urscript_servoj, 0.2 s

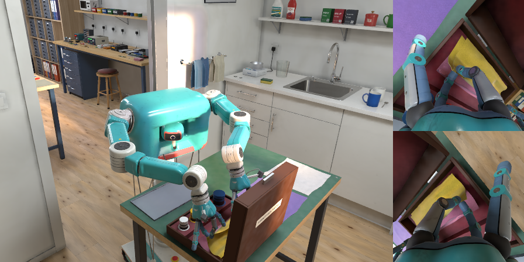R joints 84 41 -70 60 -100 70 24, 676 -222 79, 35 8 -93, -91 -21 -36, 0, tips 0 -3 123, 84 0 118, 0 11 122, -75 0 122. L joints 96 8 -75 43 -109 80 69, 624 -9 82, 35 8 -93, 91 20 36, 0, tips 0 3 122, 75 0 122, 0 -11 122, -75 0 122. Torso joints 361. Base. Camera 1324 -772 847, -73 54 -41, 59 81 2
servoj([1.4604, 0.7197, -1.2266, 1.0479, -1.7410, 1.2184, 0.4141]) # right
rq_move(255) # right
set_thumb([0.000, -0.003, 0.123]) # right
set_index([0.084, 0.000, 0.118]) # right
set_middle([0.000, 0.011, 0.122]) # right
set_ring([-0.075, 0.000, 0.122]) # right
servoj([1.6682, 0.1341, -1.3063, 0.7552, -1.9015, 1.3963, 1.2003]) # left
rq_move(255) # left
set_thumb([0.000, 0.003, 0.122]) # left
set_index([0.075, 0.000, 0.122]) # left
set_middle([0.000, -0.011, 0.122]) # left
set_ring([-0.075, 0.000, 0.122]) # left
set_torso([0.361])
set_base([0.000, 0.000, 0.0000])

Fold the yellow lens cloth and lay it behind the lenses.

servoj([1.4514, 0.7199, -1.2355, 1.0581, -1.7338, 1.2414, 0.4186]) # right
set_thumb([0.000, 0.005, 0.118]) # right
set_index([0.085, 0.000, 0.118]) # right
set_middle([0.000, 0.001, 0.117]) # right
set_ring([-0.076, 0.000, 0.122]) # right
servoj([1.6520, 0.1340, -1.3027, 0.7708, -1.8886, 1.4062, 1.2078]) # left
set_thumb([0.000, -0.004, 0.118]) # left
set_middle([0.000, -0.002, 0.117]) # left
set_ring([-0.076, 0.000, 0.121]) # left
set_base([0.000, 0.000, 0.0004])
